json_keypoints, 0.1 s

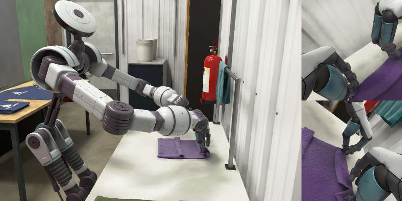R 835 -25 852, 16 10 -98, 27 95 15, 36, tips 21 30 153, 30 86 154, 6 87 154. L 824 138 840, 10 0 -99, -99 -2 -10, 0, tips 22 -56 151, 33 -65 154, 6 -65 152. Base. Camera 739 -1475 1502, -14 96 -26, 99 15 0
{"right": {"points": [815.4, -38.0, 969.8, 827.3, -52.2, 847.9, 842.4, 1.3, 856.1], "thumb": [21.0, 29.9, 152.9], "index": [29.9, 86.1, 154.3], "middle": [5.6, 86.7, 154.4]}, "left": {"points": [811.5, 137.6, 959.3, 813.7, 137.7, 838.9, 833.6, 138.0, 840.9], "thumb": [22.1, -55.6, 150.6], "index": [32.9, -64.6, 153.6], "middle": [5.6, -64.7, 152.5]}, "base": [0.0, 0.0, 0.000]}

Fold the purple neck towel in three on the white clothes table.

{"right": {"points": [813.2, -40.4, 999.0, 824.0, -58.1, 876.7, 841.1, 2.3, 885.9], "thumb": [21.0, 25.6, 152.9], "index": [29.8, 89.7, 154.3], "middle": [5.6, 89.1, 154.3]}, "left": {"points": [811.2, 137.6, 959.8, 813.5, 137.7, 839.4, 833.4, 138.1, 841.4], "thumb": [25.6, -79.9, 138.9], "index": [29.1, -47.1, 145.2], "middle": [6.4, -57.2, 148.7]}}
